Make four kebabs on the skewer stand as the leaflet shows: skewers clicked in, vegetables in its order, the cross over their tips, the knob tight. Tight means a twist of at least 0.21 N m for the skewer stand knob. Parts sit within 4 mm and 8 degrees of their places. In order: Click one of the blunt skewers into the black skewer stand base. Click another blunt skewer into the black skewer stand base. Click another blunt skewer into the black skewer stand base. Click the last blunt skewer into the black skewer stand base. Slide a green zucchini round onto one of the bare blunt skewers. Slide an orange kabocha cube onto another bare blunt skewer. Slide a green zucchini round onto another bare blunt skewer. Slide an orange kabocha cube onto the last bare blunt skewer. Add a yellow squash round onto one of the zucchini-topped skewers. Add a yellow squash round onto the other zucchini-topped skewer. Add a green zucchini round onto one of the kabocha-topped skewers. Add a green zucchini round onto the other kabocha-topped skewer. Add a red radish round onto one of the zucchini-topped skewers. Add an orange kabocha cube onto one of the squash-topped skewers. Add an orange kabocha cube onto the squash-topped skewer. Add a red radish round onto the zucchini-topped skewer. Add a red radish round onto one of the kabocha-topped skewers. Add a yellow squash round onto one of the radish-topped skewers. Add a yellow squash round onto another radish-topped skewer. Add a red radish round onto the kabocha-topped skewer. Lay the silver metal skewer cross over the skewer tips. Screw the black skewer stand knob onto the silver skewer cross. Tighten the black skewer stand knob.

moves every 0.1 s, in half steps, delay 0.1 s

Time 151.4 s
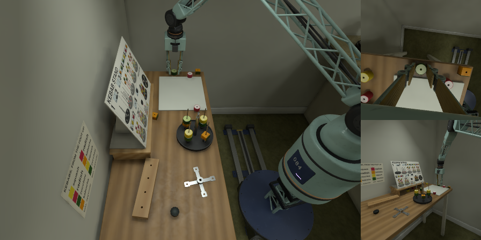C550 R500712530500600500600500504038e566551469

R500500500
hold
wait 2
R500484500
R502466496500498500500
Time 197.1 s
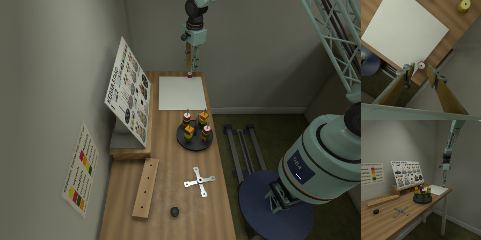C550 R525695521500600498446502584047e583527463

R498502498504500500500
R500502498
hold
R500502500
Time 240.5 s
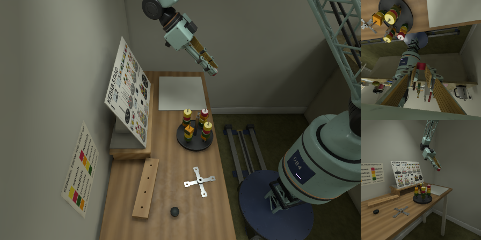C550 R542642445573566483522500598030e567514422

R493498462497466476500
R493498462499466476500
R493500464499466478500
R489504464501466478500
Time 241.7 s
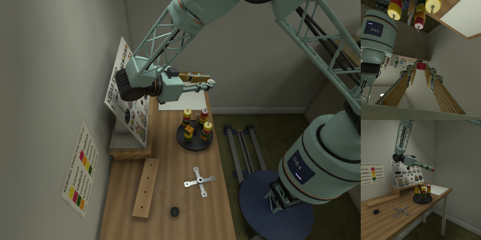C550 R535645423582530549449500586030e542530380

R481518466504462494500
R483516468502466496500
R483516468502470498500
R477526459500480502500
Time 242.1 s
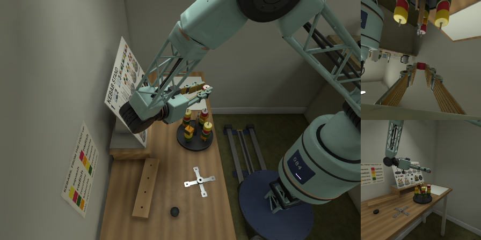C550 R531649416568523570428500570030e541532364

R469538443498488502500
R460550431
R456558427500500500500
R456560433
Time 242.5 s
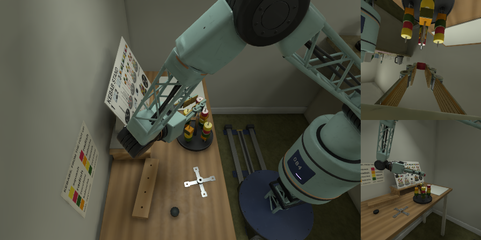C550 R524657403561524575423500563030e538538352

R463556443
R475542459
R483528474
R494512488
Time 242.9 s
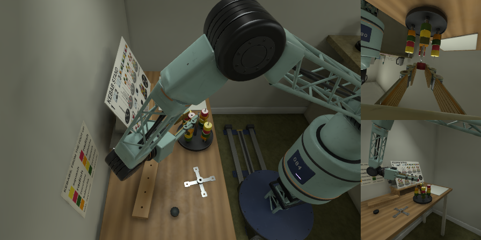C550 R518667393562523575423500564030e532551343

R498504496
hold
hold
R500510500
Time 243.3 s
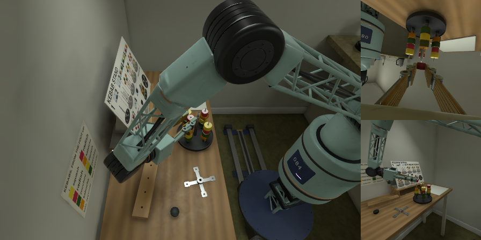C550 R517669391562524575423500564030e531552342

R500522500
R500530500
R500534500
R500540500
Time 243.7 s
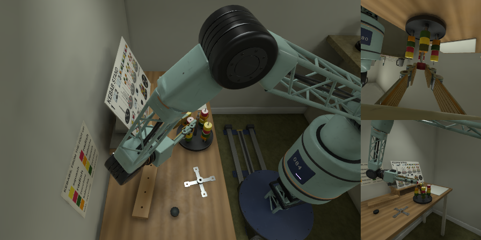C550 R517673391562523575423500564030e530555342

R500546500
R500538500
R500526500498500502517
R500514500
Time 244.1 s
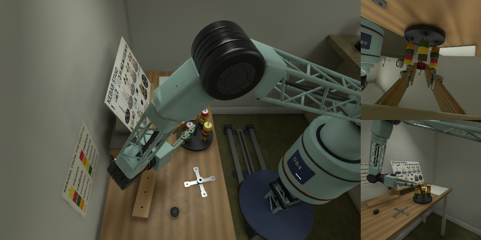C550 R517682391562523575423500564030e527563341

hold
hold
hold
hold
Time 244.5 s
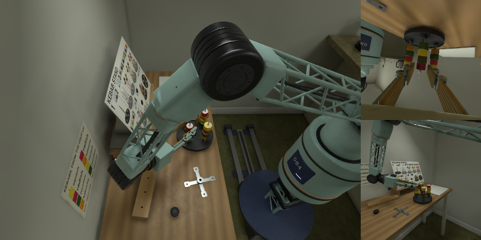C550 R517683391562524575423500564048e526563341

hold
hold
R492496488
R481494476
R475492467496498504500
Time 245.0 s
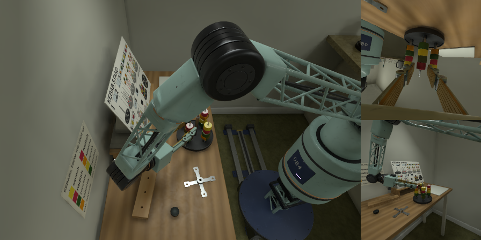C550 R516683390562524575423500564048e526563341

R475492467488498508500
R483492460480496516500
R491498454473496523500
R503500448471496525500
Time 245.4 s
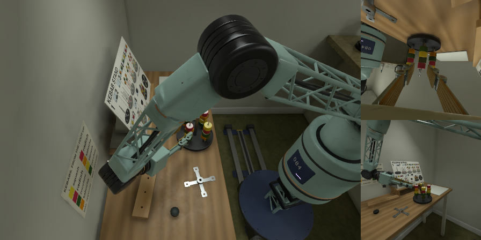C550 R511681382558536573422500562048e530558337

R511504450469496525496
R517510454467496525500
R521510455465498525500
R523512455465498525500
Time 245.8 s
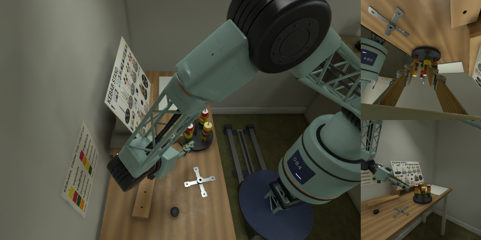C550 R514683371547560565419499559044e540540335

R525512457465498525500
R529514459465498523500
R529514461463498523500
R529516463463498523500
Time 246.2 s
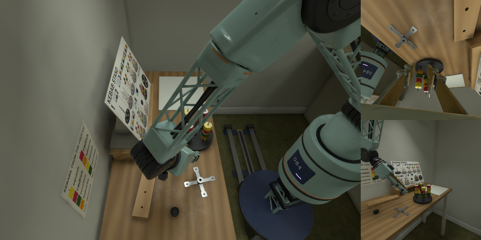C550 R519686362534579551417499556044e553523337

R529516465463498523500
R529520465462498521500
R529522465462496521500
R531526465462496521500
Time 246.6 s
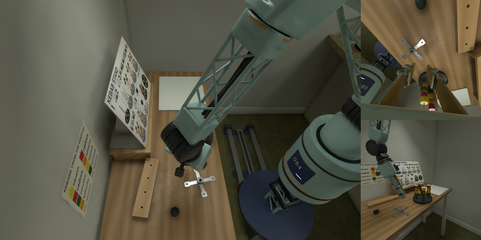C550 R526690355519593531416499554044e564510343

R529528467462496519500
R523526473466498517500
R518526480470498515500
R512520486476498511500
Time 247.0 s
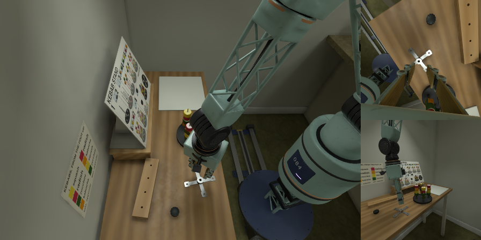C550 R531696348504599510414499551044e571503349

R506514494484500506500
R502508498490500502500
hold
hold
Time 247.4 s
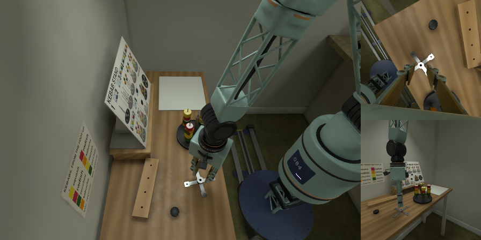C550 R533699346500600501414499550044e570502353

hold
R500512500
R500528500
R500544500
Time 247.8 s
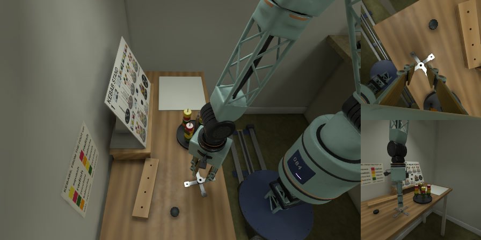C550 R533700346500600500414500550044e569503353

R502552502
R500546500
R500532500
R500514500
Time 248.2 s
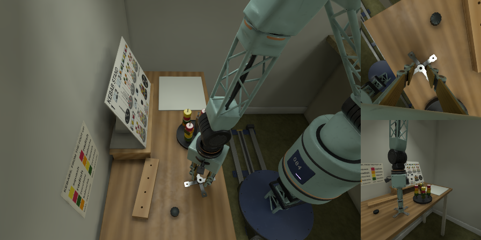C550 R533710346501600500414501550044e561511352

hold
hold
R502500500500500502460
R500500500500500500460
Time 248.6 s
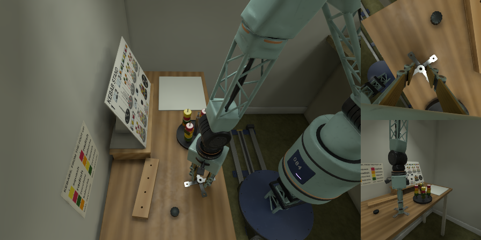C550 R533711347500600500414500550044e560512352

R500500500500500500460
R500500500500500500464
hold
hold
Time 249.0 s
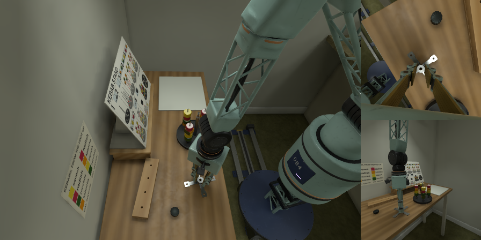C550 R533711347500600500414500550028e560512352

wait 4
R500486500
R498470502
R500446506500494500500
R498428514500486500500
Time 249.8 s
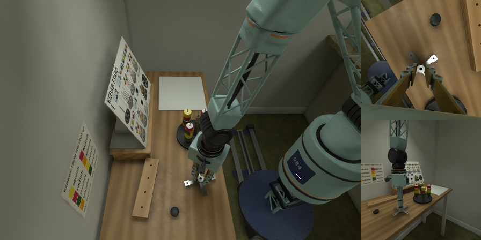C550 R533707347500600500413500550028e562510352

R499416528500482500500
R497412544500480498500
R497414556500478498500
R496418564502478498500
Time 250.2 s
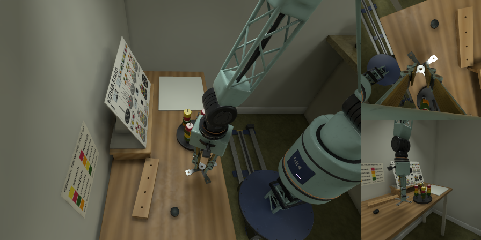C550 R532689354499600499407500537028e576497359

R496424570502480500500
R494428576502478498500
R496432580502478498500
R494438582504478498500
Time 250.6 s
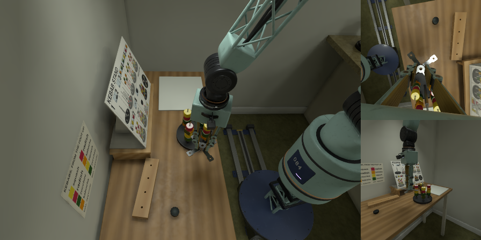C550 R531673369500600498402500521028e590488370

R494444588504480500500
R494450592504480500500
R494460594504478500500
R494470594504478500500
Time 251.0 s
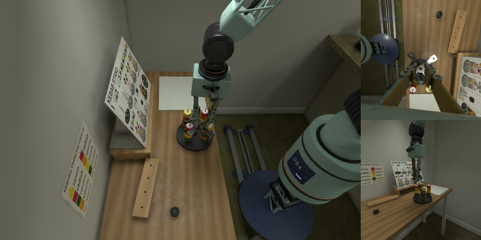C550 R530662387499600498400499506028e599482380

R496490586504482498500
R496508572504486498500
R495520550506490500500
R499520528506492500500
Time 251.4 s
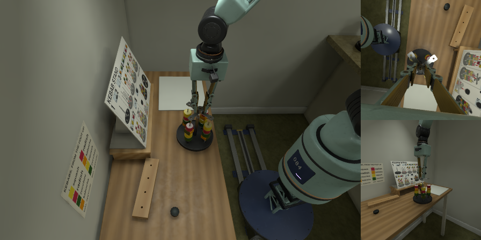C550 R529660404500600498400500493028e601482388

R498512510
hold
hold
hold
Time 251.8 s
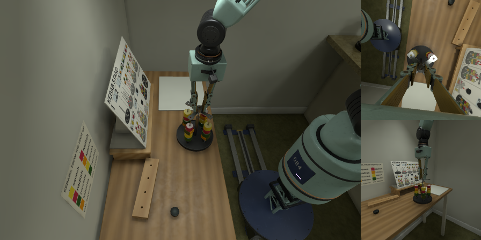C550 R529662406500600500400500490028e598484390

R500512500
R500522500
R500528500
R500526500
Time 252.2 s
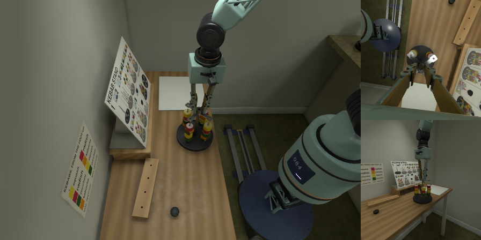C550 R529665406500600500400500490028e596485390

R500526500500500502500
R500526500
R500524500
R498520500
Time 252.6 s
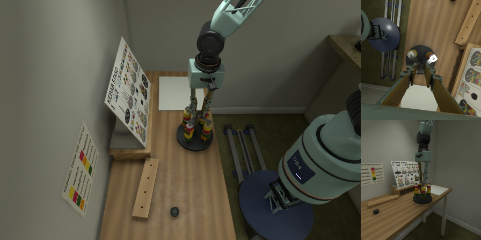C550 R529671406500600500400500490028e592487391

R500512500
hold
hold
R500502500500500500516
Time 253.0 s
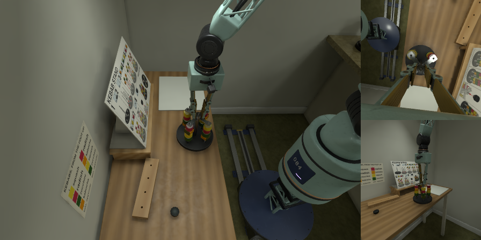C550 R529673406500600500400500490028e590489392

hold
hold
hold
hold
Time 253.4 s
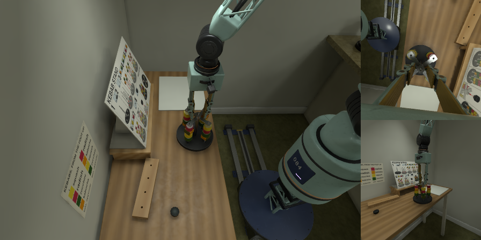C550 R529674406500600500400500490044e590489392

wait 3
R500486500
R500470500
R498456492500498500500
R494454480500494500500
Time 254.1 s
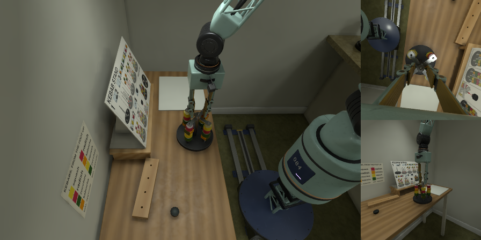C550 R529672406500600500400500490044e592487391

R489464456500488498500
R482480432500484498500
R476500411500482498500
R474510399498480500505
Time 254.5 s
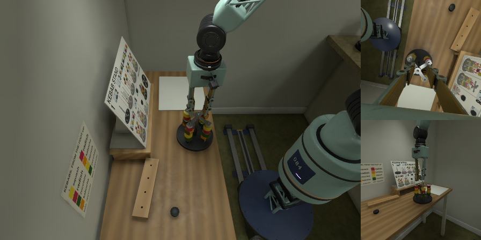C550 R527663397500600501401500483044e597484385

R474518395498478500500
R474522395496478500500
R474528395496478500500
R474530397496478502500
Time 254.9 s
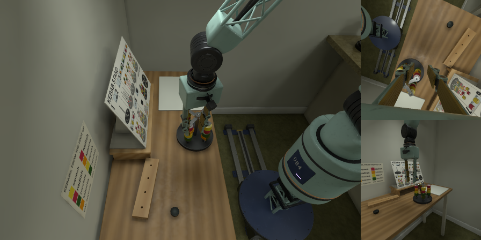C550 R521666376501600502405501468049e591487373

R474534397496478502500
R474538399494478502500
R476542401494478500500
R476544401496478500500
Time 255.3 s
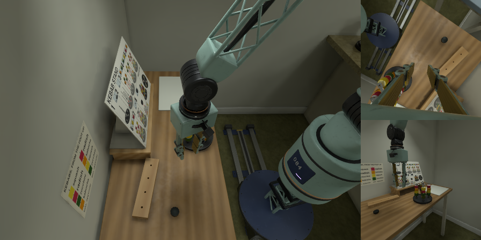C550 R516673354500600502412501453049e583492361

R474546401496478502500
R478552404496478502500
R478556408494478502500
R478560410494478502500
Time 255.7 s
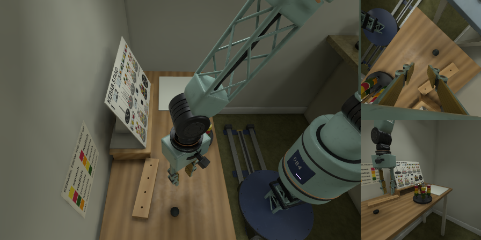C550 R512681336501600502419502441049e574500348

R478560422496480502500
R484558436496482502500
R489546458496488502500
R493532476496492502500
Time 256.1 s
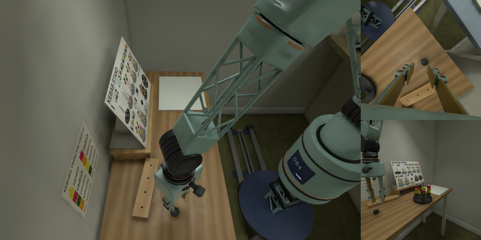C550 R507695317501600502430502428049e565511336

R496516490
hold
hold
hold
